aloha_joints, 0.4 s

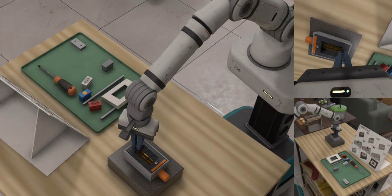R joints -4 48 75 0 57 154, 712 49 104, 0 0 -100, 50 -87 0, 7. Torso joints 483. Camera 1292 722 1320, -44 -49 -75, -79 61 6
[-0.074, 0.831, 1.307, 0.003, 1.002, 2.690, 0.07, 0.483]

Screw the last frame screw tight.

[-0.072, 0.831, 1.310, 0.004, 0.999, 2.929, 0.20, 0.483]
